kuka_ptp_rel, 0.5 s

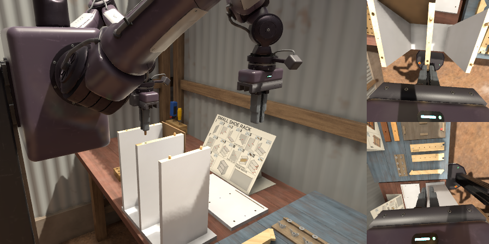R joints 150 45 -137 109 -79 35 -131, 449 -274 511, 1 0 -100, -100 -3 -1, 7. L joints 127 28 -108 135 -67 23 17, 308 71 416, -1 0 -100, 2 -100 0, 6. Torso joints 871. Base. Camera -72 -705 711, 54 78 -31, 82 -57 1

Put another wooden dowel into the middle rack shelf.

R: GRIP(8.7)
L: PTP_REL {A1 -0.76, A2 -0.36, A3 -0.61, A4 -0.07, A5 0.32, A6 -1.16, A7 0.03}
L: GRIP(0.0)
